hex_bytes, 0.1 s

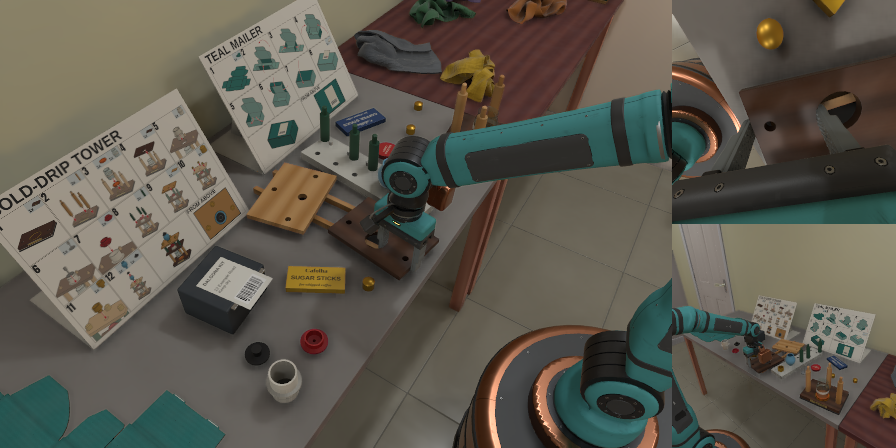R 126 791 682, 0 100 0, -74 0 67, 71. Camera 821, 0 72 70, 100 0 0

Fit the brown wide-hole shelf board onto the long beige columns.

7FC8007B4800800800727
